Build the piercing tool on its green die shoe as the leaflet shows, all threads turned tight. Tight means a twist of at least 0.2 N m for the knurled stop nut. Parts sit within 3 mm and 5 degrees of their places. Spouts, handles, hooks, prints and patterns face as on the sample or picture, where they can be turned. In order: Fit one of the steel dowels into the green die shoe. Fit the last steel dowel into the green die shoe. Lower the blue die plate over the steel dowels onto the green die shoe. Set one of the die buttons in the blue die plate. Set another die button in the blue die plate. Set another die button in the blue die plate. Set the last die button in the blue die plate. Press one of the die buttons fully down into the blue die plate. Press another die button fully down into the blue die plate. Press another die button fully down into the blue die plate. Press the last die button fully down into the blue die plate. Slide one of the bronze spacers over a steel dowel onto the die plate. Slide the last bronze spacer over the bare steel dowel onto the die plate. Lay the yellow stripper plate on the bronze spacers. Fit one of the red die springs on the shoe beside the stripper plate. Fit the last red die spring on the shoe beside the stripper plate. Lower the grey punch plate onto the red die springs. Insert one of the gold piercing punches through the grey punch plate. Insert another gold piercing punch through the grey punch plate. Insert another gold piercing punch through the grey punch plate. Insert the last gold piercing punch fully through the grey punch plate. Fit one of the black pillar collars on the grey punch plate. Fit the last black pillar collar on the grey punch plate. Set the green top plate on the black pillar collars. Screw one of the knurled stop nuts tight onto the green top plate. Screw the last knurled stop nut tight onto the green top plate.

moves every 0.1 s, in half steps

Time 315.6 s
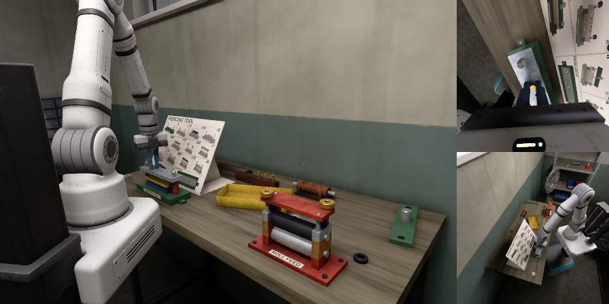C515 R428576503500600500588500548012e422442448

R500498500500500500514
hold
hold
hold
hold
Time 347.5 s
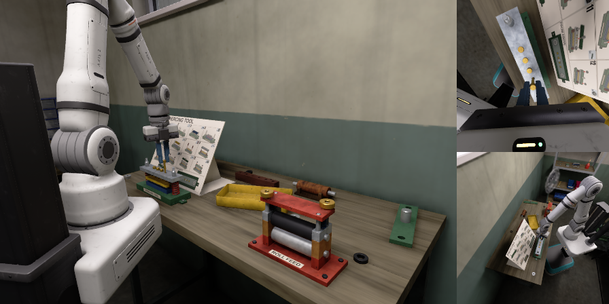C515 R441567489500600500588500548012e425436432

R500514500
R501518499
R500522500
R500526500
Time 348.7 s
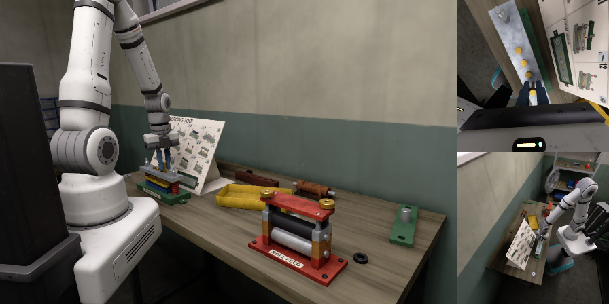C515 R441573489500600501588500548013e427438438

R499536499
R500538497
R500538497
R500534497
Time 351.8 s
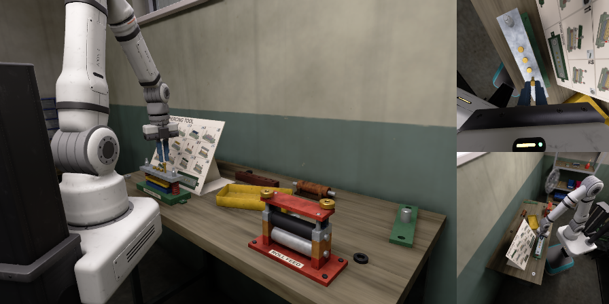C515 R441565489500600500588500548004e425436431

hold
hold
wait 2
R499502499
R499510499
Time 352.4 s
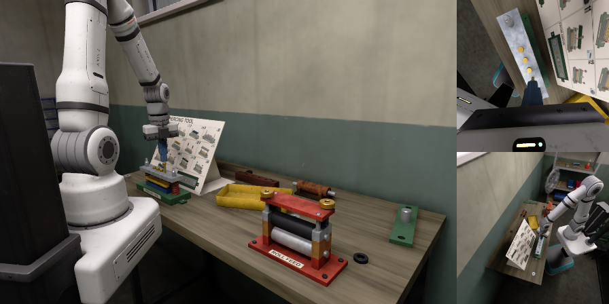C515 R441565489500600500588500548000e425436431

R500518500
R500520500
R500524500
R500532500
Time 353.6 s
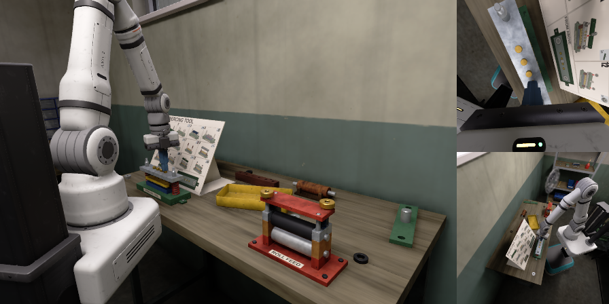C515 R441574489500600501588500548000e427438439

R500534503
hold
R501534501
R500534503
R500534506
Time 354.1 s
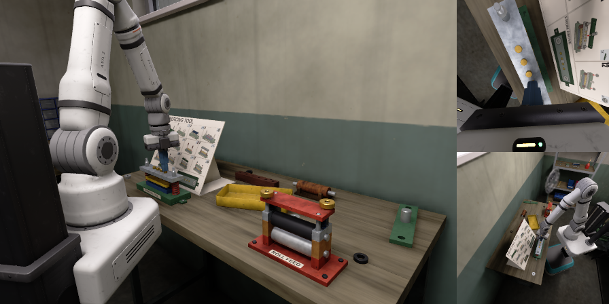C515 R441574489500600501588500548000e427438439

R499534504
R496532502
R497520503
R499508501
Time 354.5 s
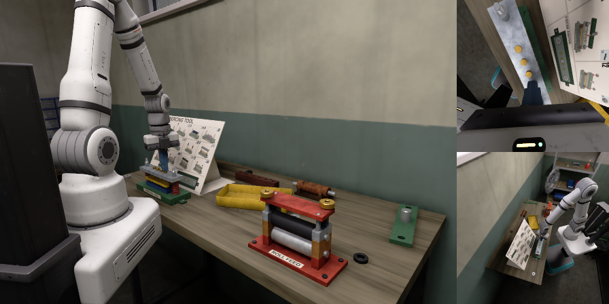C515 R441574489500600500588500548000e427438438

R500504503
hold
hold
hold
R499502501500500500540
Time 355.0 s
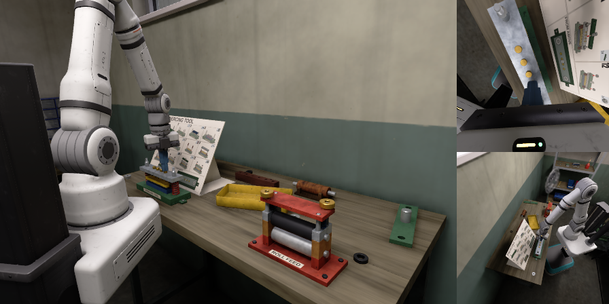C515 R441574489500600500588500548000e427438438

R500498500500500500540
R503480500500500500540
R513458498500500500540
R539446496500504500500
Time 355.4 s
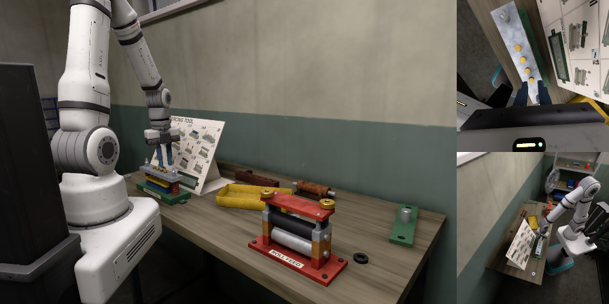C515 R443568489500600500588500547025e426437434

R569450490500510500500
R590464488500514500500
R600476489500514500500
R606486492499516499500
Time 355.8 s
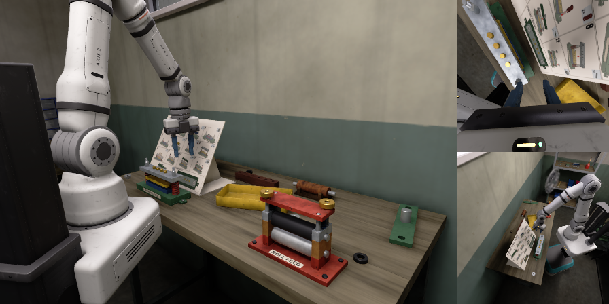C515 R463560486499600501592500539042e429436429

R609494495499516499500
R609502498499516499500
R609508503499518499500
R607512512499518499500
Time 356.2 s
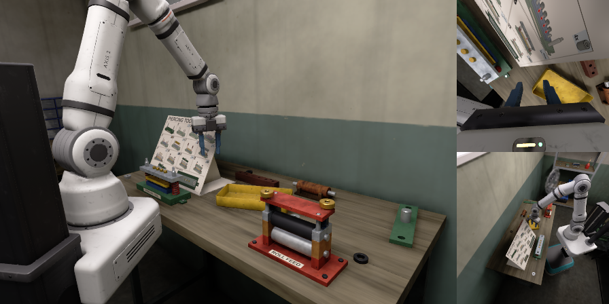C515 R486560486499600500596501526042e440439433

R605518519501518499500
R602524529501518499500
R598528539499518499500
R587534554499518499500
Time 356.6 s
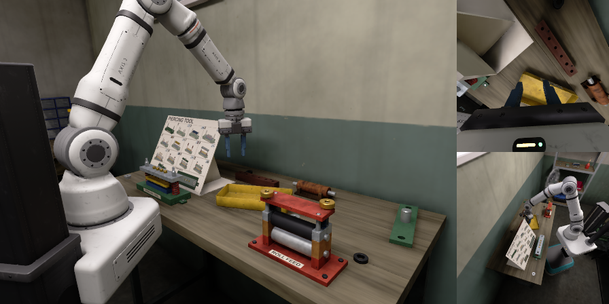C515 R507565493499600500599501513042e454446442

R575540567501518499500
R555542579501518499500
R537544589500518497500
R522546597500518497500
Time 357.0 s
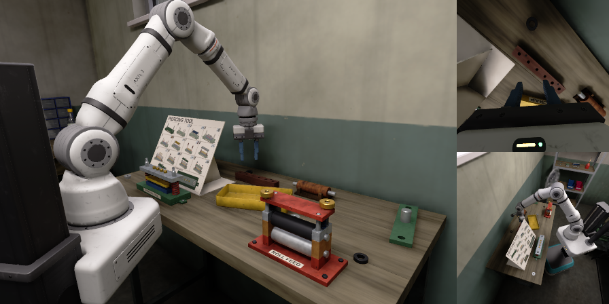C515 R518574511500600500600500500042e465459455

R513546600501518499500
R506544599500516500500
R502542598500516500500
R499538584501514499500
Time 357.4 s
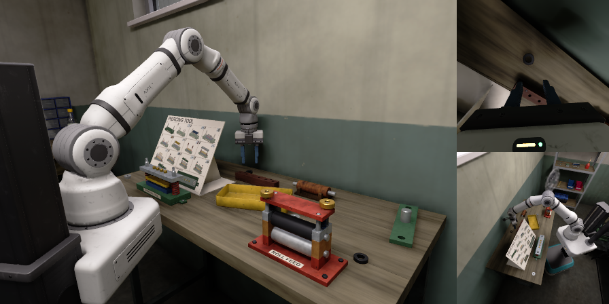C515 R519584531500600499599500488042e470474469

R498530569503510500500
R499520548
R498512531
R499506513
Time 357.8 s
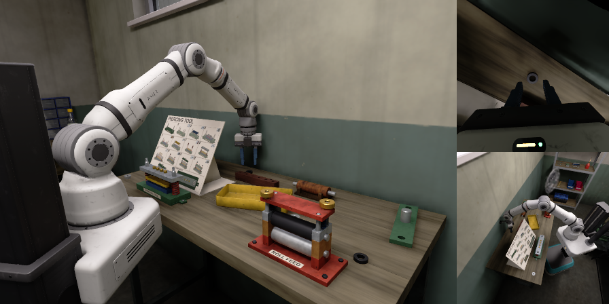C515 R519588541500600500599500484042e471483476

hold
R500500500
hold
R500502500
R500514500
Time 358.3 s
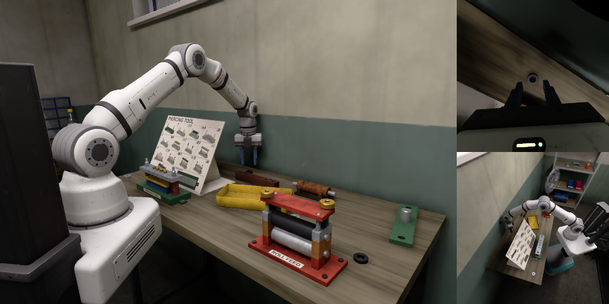C515 R519588541500600500599500485042e471483476

R499526499
R499536499
R500536500
R500528500
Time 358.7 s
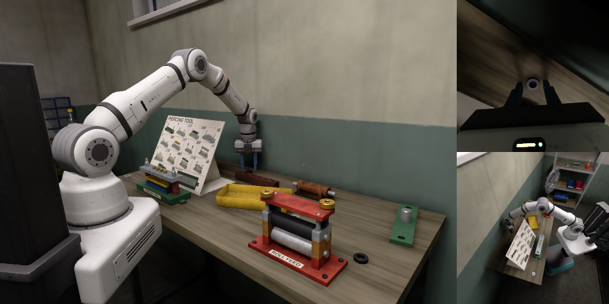C515 R519596541500600500599500485042e472487478

R500520500
hold
hold
hold
hold
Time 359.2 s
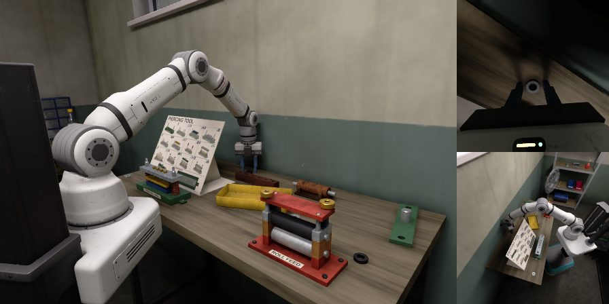C515 R519597541500600500599500485042e472488479

R499478499
R499458499
R500450500
R500462500
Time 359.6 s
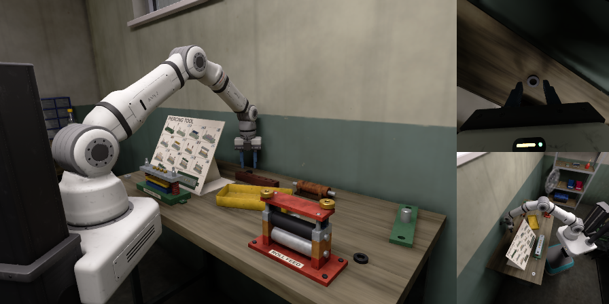C515 R519590541500600500599500485042e471484477

R501478501
hold
hold
hold
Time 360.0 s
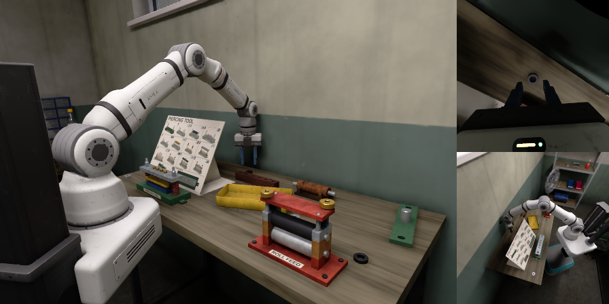C515 R519588541500600500599500485042e470483476

R500514500
R500528500
R499538499
R499536499
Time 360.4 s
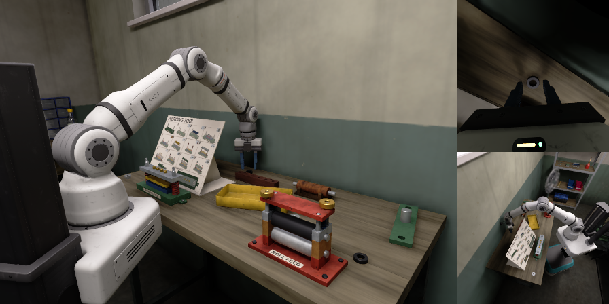C515 R519594541500600500599500485042e471486477

R500528500
R500520500
R500510500
hold
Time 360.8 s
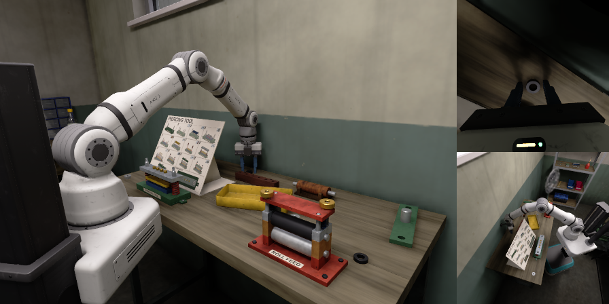C515 R519598541500600500599500485042e472488479

hold
R500500500500500500460
R500500500500500500460
R500500500500500500460
R501498499500500500465
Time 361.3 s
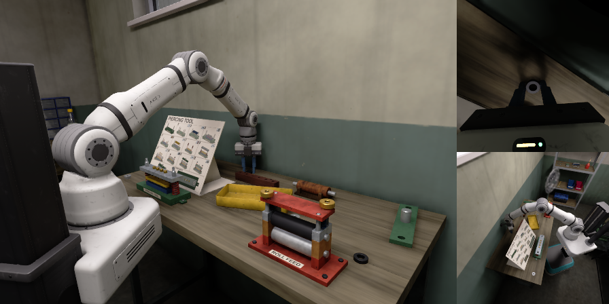C515 R519598541500600500599500485029e472488479

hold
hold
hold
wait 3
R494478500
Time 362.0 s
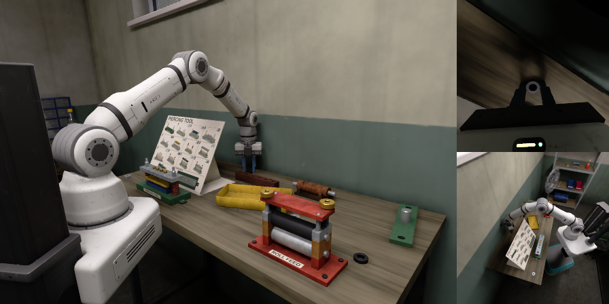C515 R519597541500600500599500485028e472488479

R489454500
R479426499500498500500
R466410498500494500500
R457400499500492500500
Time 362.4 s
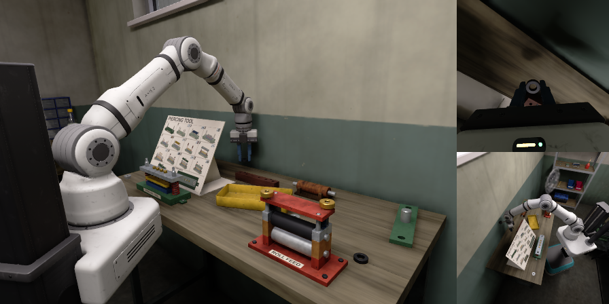C515 R513581541500600501599500487028e467478475

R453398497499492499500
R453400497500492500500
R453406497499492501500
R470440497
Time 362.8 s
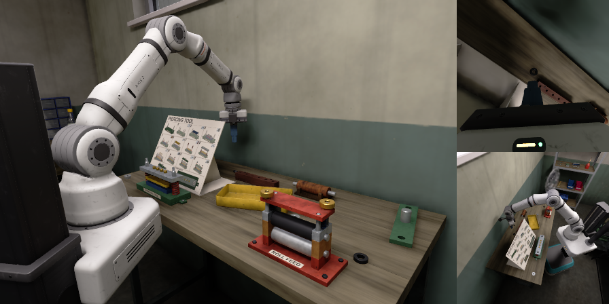C515 R504560540500600500600500493000e458465469

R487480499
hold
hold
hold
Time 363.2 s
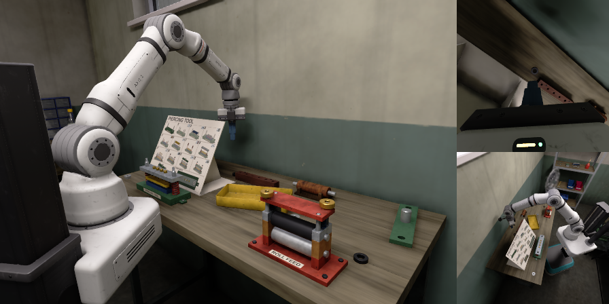C515 R503560540500600500600500493000e457464468

R504522501500500500540
R510548501500498500540
R511574497500496500540
R508588491500496500540
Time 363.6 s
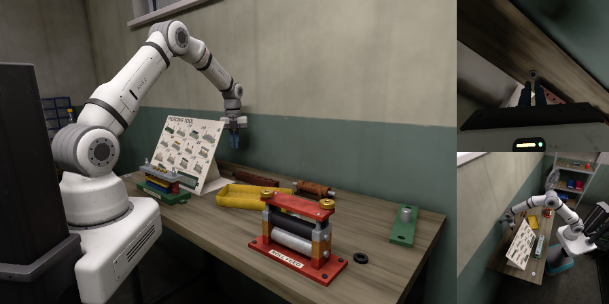C515 R505571540500600500600500495012e459468471

R501586484500496500535
R495576482500496500500
R494556483501496499500
R497536489
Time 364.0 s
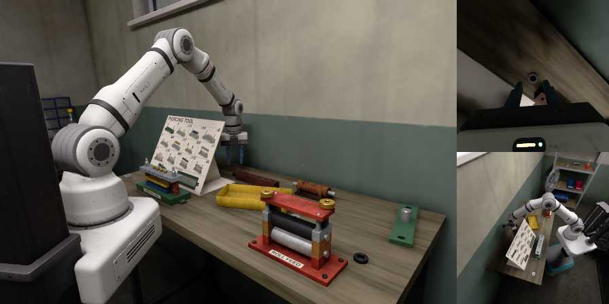C515 R504586537500600500600500498042e462473474

R498518493
hold
R500500500
hold
R500502500
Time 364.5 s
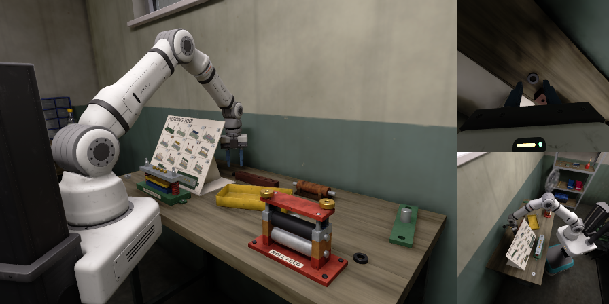C515 R504588536500600500600500498042e463473474

R500514500
R501528501
R501536501
R500536500
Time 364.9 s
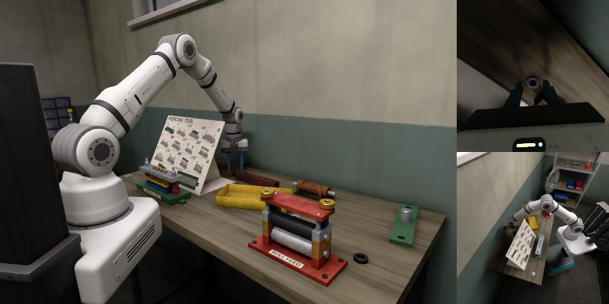C515 R504594536500600500600500498042e464476476

R500528500
R500520500
hold
hold
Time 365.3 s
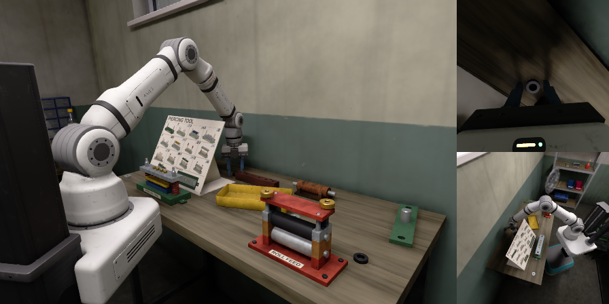C515 R504597536500600500600500498042e465479477

hold
hold
R500500500501500501460
R500500500501500501460
R500500500500500500460
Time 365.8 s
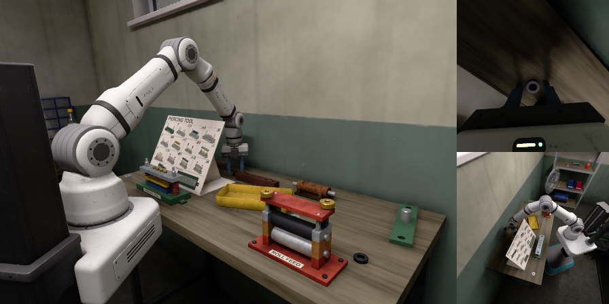C515 R504597536500600501600500498037e465479477

hold
R500500500500500500467
hold
hold
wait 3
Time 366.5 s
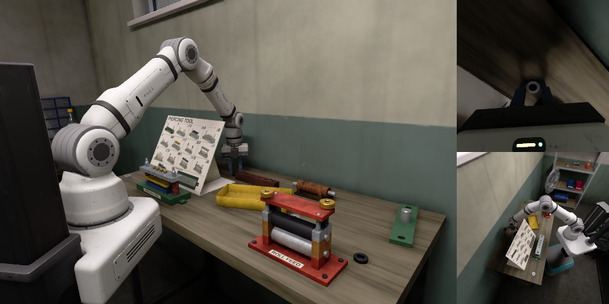C515 R504597537500600501600500498028e465479477

R500476503
R497450509
R495424517
R492406526
